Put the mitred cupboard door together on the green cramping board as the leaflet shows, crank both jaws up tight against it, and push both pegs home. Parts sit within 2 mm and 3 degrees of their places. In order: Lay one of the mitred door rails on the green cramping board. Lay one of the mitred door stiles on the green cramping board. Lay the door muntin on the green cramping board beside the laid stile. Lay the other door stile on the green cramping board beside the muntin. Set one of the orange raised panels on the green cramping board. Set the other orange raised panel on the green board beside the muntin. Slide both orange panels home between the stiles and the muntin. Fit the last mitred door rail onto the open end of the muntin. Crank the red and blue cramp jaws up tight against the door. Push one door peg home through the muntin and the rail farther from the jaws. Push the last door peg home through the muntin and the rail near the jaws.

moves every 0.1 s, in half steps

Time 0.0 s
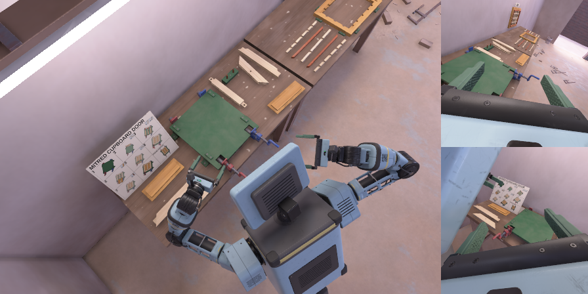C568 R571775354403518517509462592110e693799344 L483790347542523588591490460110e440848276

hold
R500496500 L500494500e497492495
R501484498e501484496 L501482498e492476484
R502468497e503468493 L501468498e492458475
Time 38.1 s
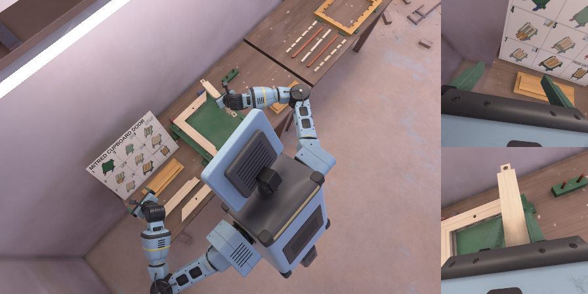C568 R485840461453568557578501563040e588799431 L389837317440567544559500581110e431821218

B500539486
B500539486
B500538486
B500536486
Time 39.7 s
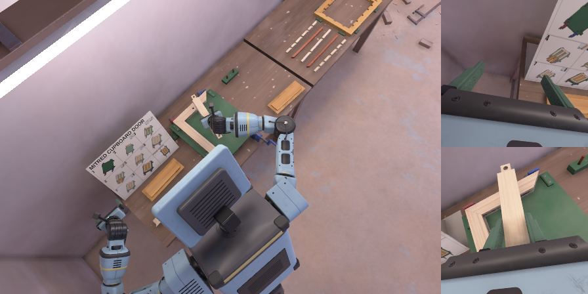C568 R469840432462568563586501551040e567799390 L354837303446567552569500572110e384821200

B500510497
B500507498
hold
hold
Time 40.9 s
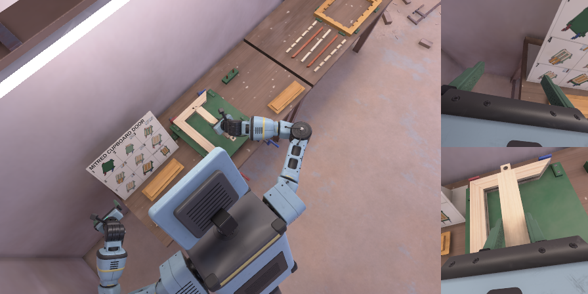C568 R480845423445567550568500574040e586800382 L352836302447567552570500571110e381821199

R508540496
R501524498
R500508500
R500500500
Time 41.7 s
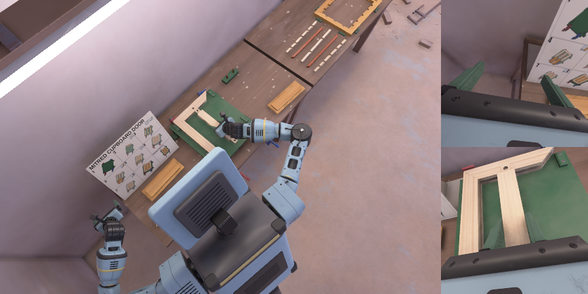C568 R481853423445568549567501574040e587803382 L351837302447567552570500572110e381821199

R501532506
R500530503
R500530500
R500522500
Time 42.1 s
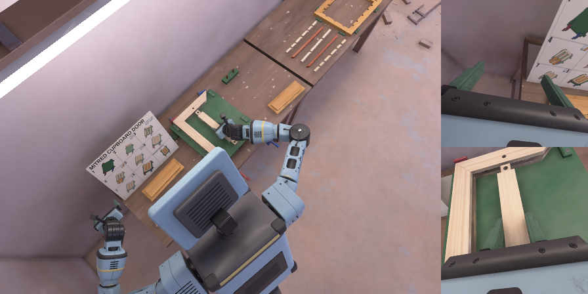C568 R481860424445568549567500574040e586805382 L351837302447567552570500572110e381821199

R500516500
R500510500
R498504503
R495504506
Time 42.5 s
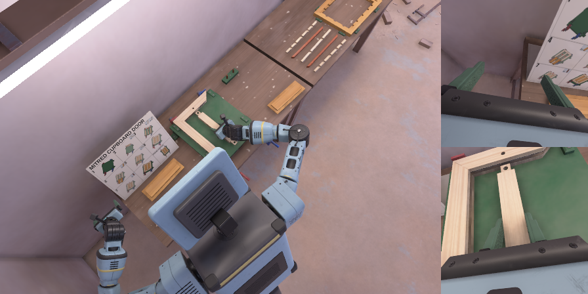C568 R481861424445567549567501574040e585806382 L352836302447567552570500572110e381821199

R488504511
R484504513
R481504518
R479504519
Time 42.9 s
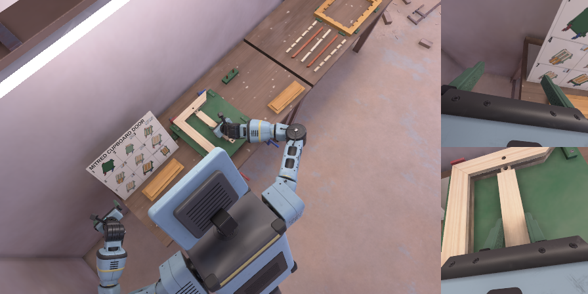C568 R477861427445567549567501574040e582806383 L351837302447567552570500572110e381821199

R479504519
R481504518
R486504514
R490504510
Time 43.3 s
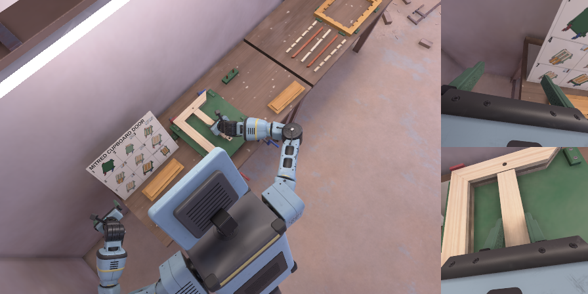C568 R474861431445567549567501574040e578807384 L351837302447567552570500572110e381821199

R495504506e489494504
hold
hold
hold
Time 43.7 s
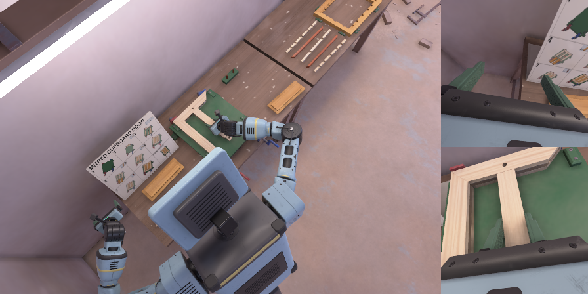C568 R474861431445567549567501574040e577806385 L352836302447567552570500572110e381821199

R498502503500502500514 L519502508500510500464
R499502502 L542504515500522500500
R500500500 L564504523497536500500
R501494498 L583504528497546500500
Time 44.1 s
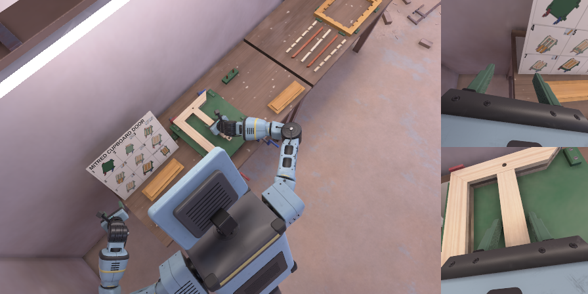C568 R473861431445567549567501574054e577806385 L362837306458567561583501556074e381821198

R501472498 L592506530497552500500
R504448498 L597506529498554499500
R514422496 L597504529498554499500
R533406493500502500500 L597506529497554500500
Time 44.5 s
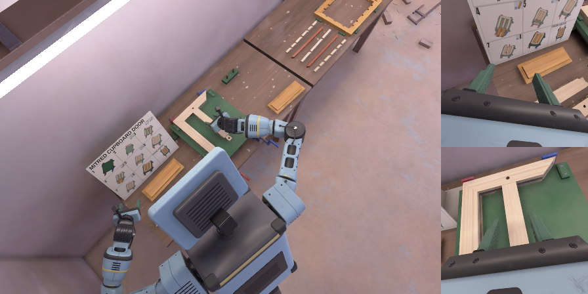C568 R475851430445567549567501574054e580802384 L380838311482568571597501524074e381821199

R568422485500516500500e559466481 L598506527497554500500
R599450479500530500500e575476470 L595506525498552499500
R614470476501534498500 L598506525498552499500
R608480477501532498500 L595506522498552499500
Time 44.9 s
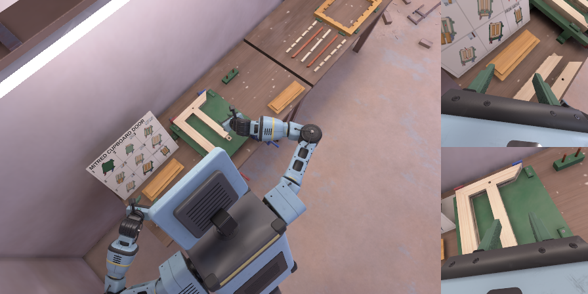C568 R497837425457567560581500558054e595797378 L405840318514569570598501479074e380827207

R585488483500524500500 L586508520497554500500
R558494488500516500500 L576510517497554500500
R528498494500508500500 L564512513498552499500
R508500499 L552518508498548499500
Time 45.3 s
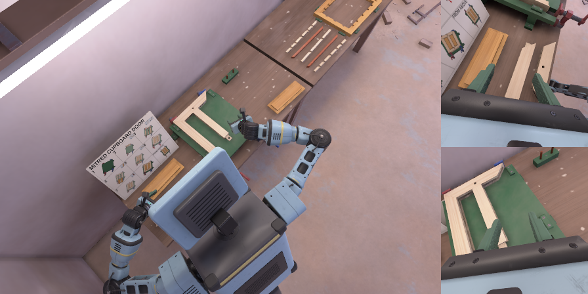C568 R508836423463567564587500550054e604797372 L420842321540570558582500443074e380832219

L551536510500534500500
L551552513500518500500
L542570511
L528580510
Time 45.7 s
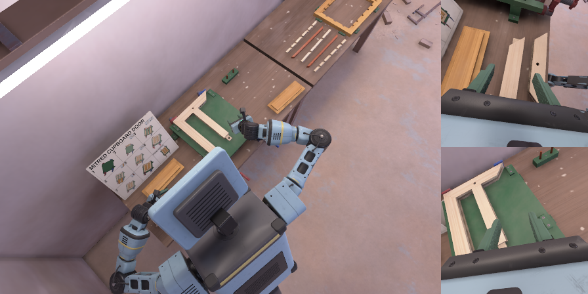C568 R508836423463567564587500550054e604797372 L430855323548571552574500433074e384839224

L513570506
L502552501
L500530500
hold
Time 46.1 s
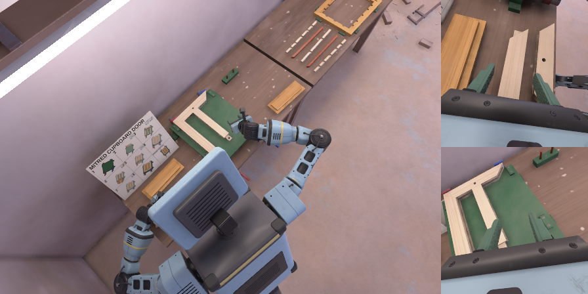C568 R508836423463567564587500550054e604797372 L431864324547571553574500433074e387844222

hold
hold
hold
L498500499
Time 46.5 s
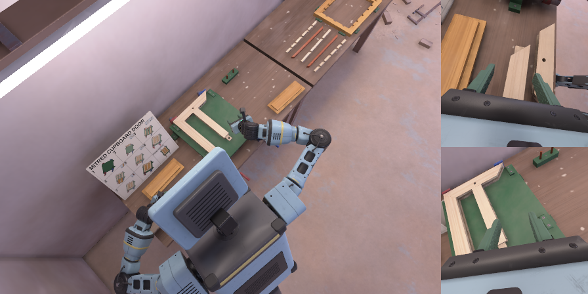C568 R508836423463567564587500550054e604797372 L431864324547571553574500433074e387844222

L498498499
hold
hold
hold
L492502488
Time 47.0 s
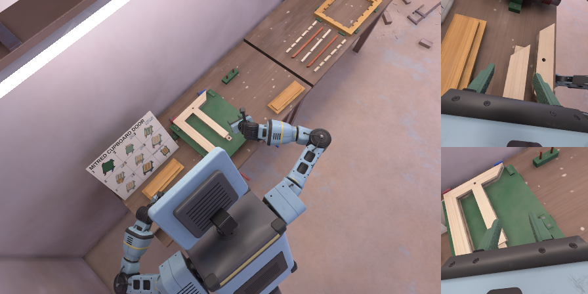C568 R508836423463567564587500550054e604797372 L431864324547571553574500433074e387844222

L484502472
L477502458e489472450
L472504452
L477504458
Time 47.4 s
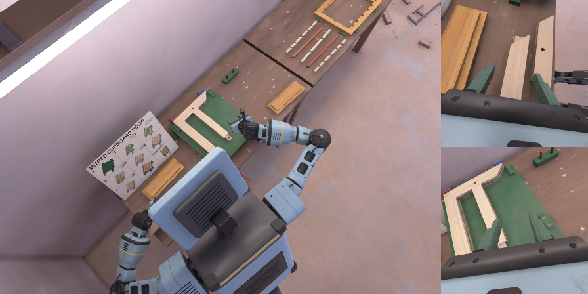C568 R508836423463567564587500550054e604797372 L426865316547571553575500433074e385838212

L485502470
L491502485
L497500498499500502500
hold
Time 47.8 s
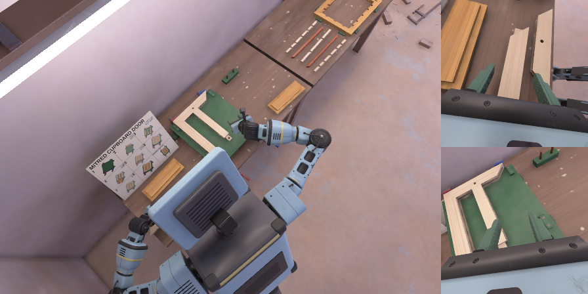C568 R508836423463567564587500550054e604797372 L424865312547571553574500433074e385836207

hold
L500518500
L500534500501500498500
L500542500
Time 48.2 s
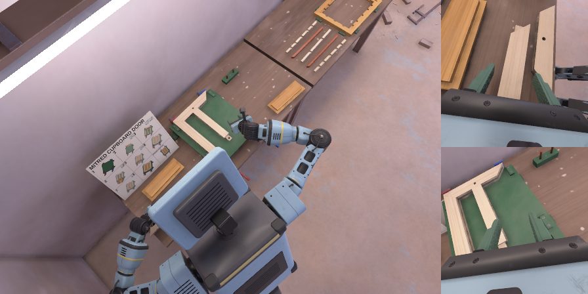C568 R508836423463567564587500550054e604797372 L424869312547571553575500433074e385837207

L500542500
L500538500
L500530500
L500518500
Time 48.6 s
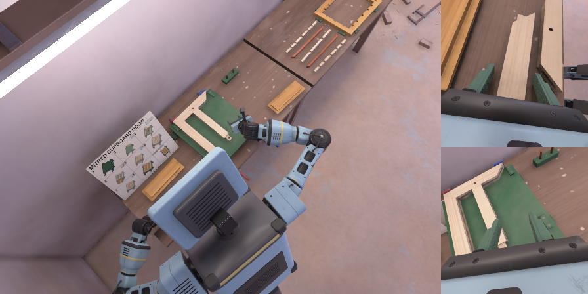C568 R508836423463567564587500550054e604797372 L424877312547571553574500433074e387840206

hold
hold
L500500500500500500462
hold
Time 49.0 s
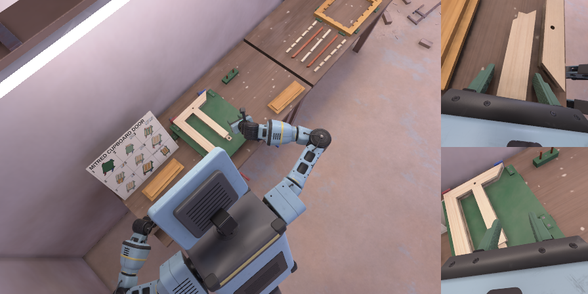C568 R508836423463567564587500550054e604797372 L424878312547571553574500433069e387840206

hold
hold
hold
hold
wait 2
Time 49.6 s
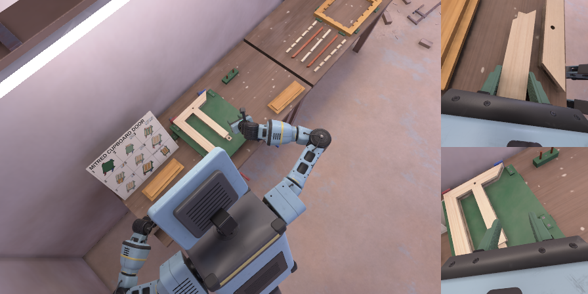C568 R508836423463567564587500550054e604797372 L424878312547571553574500433048e387840206

L500476500
L500448500
L498416499
L500392497
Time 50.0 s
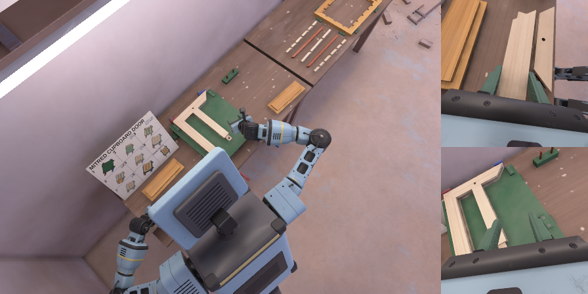C568 R508836423463567564587500550054e604797372 L424864312547571553575500433048e385837207

L501386498
L501392498
L500416500
L500442500
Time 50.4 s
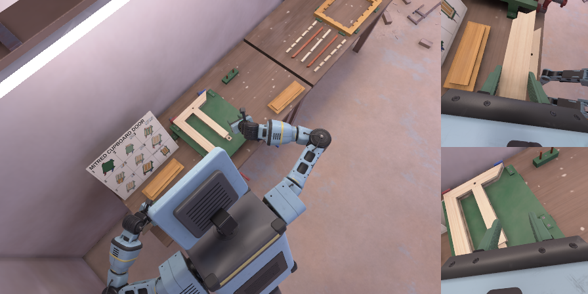C568 R508836423463567564587500550054e604797372 L424843311547571553575500433048e381830211

L502470501
hold
hold
hold
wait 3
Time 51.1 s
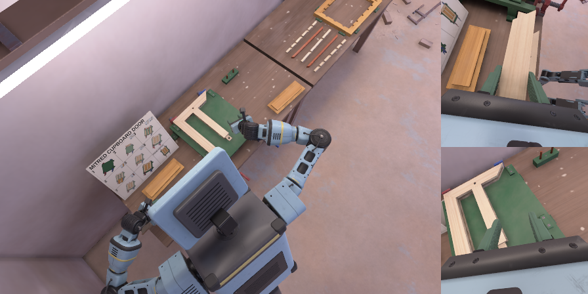C568 R508836423463567564587500550054e604797372 L424841312547570553575500433048e380829212

L500502500
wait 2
L500498500
hold
B500498498
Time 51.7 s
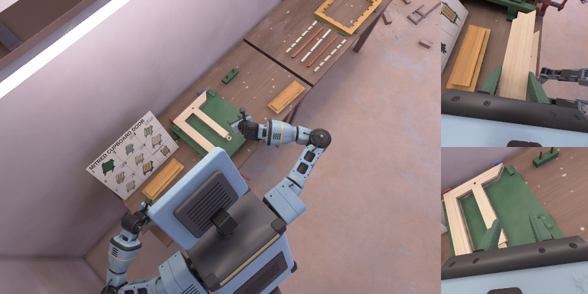C568 R508836423463567564587500550054e604797372 L424841312547570553575500433048e380829212

B500494496
B500490493
B501485490
B501481487
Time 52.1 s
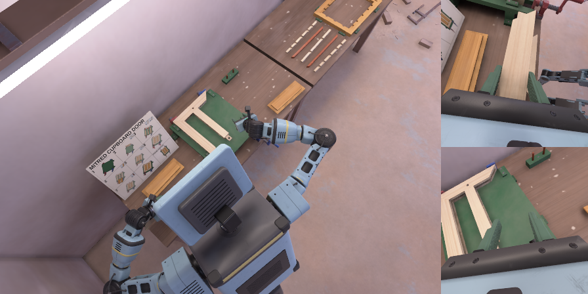C568 R514836426464567565588500548054e610797373 L428841316549570552573500432048e382829218

B501477485
B501474482
B501471480
B500469479
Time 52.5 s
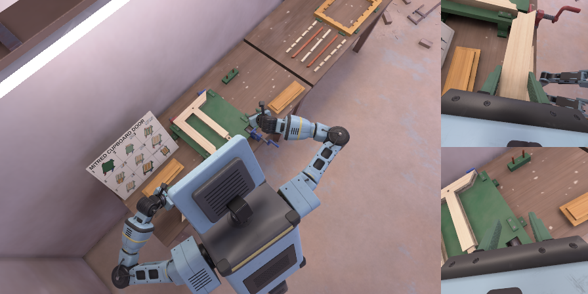C568 R535836434468567567590500543054e625797375 L443841329552570549569500427048e389829232

B500467478
B501465476
B501463475
B501462474
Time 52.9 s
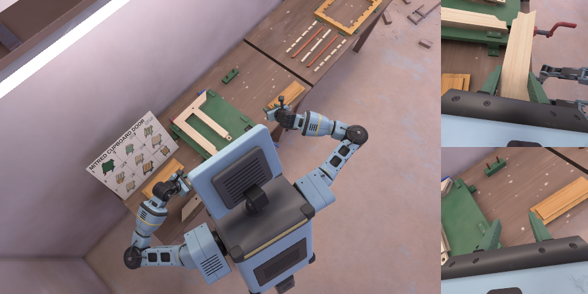C568 R561836441473567569593500536054e645797376 L461841344555570545563500423048e400829250

B501463475
B501463475
B500463475
B500464476
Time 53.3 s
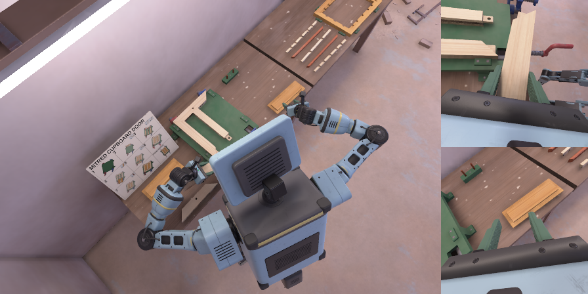C568 R588836447479567571596500529054e667797376 L481841358558570540557500418048e413829269

B501467477
B501470479
B501472481
B501475483
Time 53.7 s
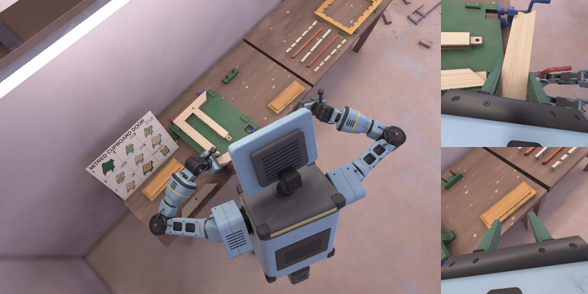C568 R608836450483567572597500523054e686797374 L496841367560571537552500415048e425829285

B500479485
B500483488
B501486491
B501490494
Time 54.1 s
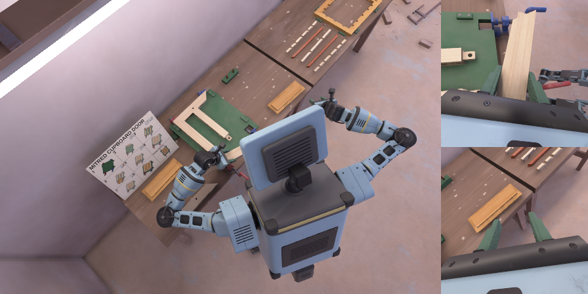C568 R622836452486567573598500519054e696797372 L507841373562570535549500413048e433829293

B500495496
hold
hold
hold
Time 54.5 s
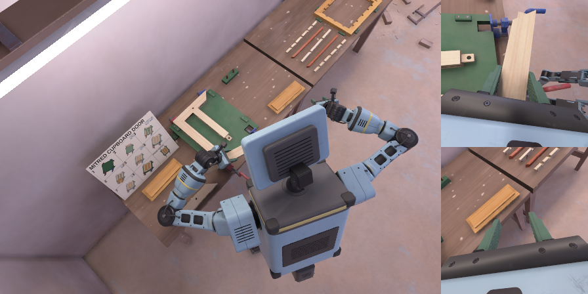C568 R624836451486567573598500519054e698797372 L508841373562570534549500413048e434829294

hold
hold
hold
hold
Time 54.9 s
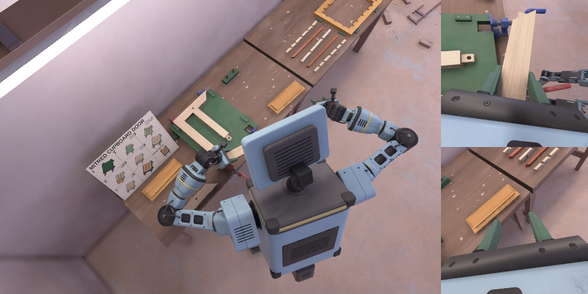C568 R624836451486567573598500519054e698797372 L508841373562570534549500413048e434829294

L499498517500488500500
L497498539500474500500
L497498559500460500500
L495500573500450500500
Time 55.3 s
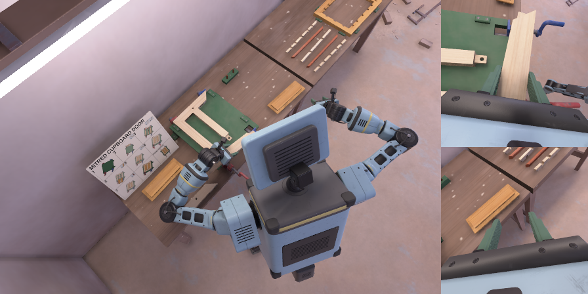C568 R624836452486567573598500519054e698797372 L508841383553571547567500426048e435831298

L493500579500446500500
L491498582501444498500
L491498582500442500500
L490500579500442500500
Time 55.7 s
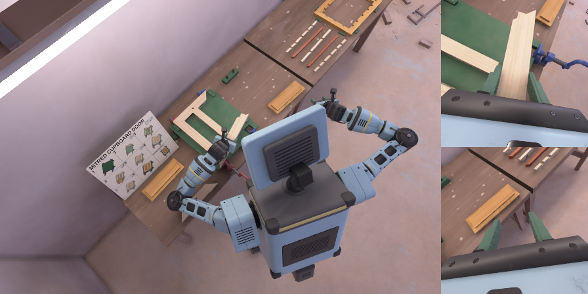C568 R624836451486567573598500519054e698797372 L506841401529571564592499460048e442836312

L490498579500442500500
L489498578500442500500
L490498577500442500500
L491500575500442500500
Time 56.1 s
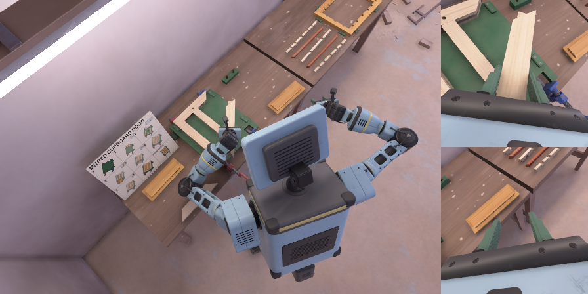C568 R624836452486567573598500519054e698797372 L504841418499571571600499502048e454839329

L491500575500442500500e560482579
L491500572500442500500e548454577
L489498571499444502500e543434575
L492498568499444502500e547426573
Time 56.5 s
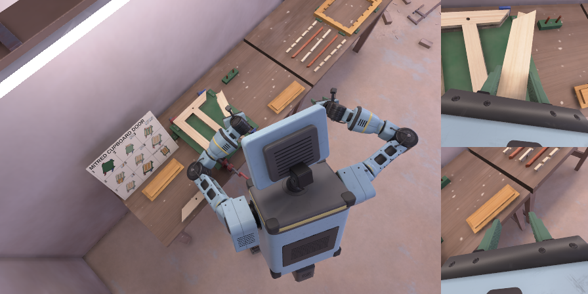C568 R624836452486567573598500519054e698797372 L502841433469571563590500544048e465830346

L492502558500442500500e553426568
L494506546500446500500e558430556
L495516542500460500500e552444541
L497532539500476500500e543462529
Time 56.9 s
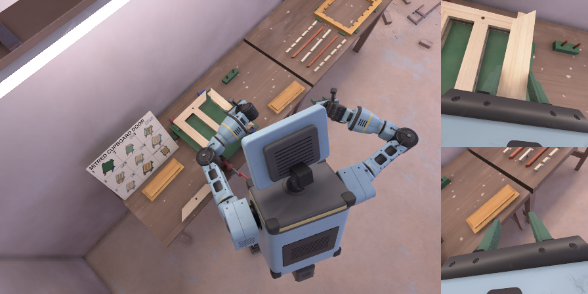C568 R624836452486567573598500519054e698797372 L500844444449571549569500572048e477816358

L497548526500488500500e526482516
L500546513e511494506
L500530503e502500501
hold
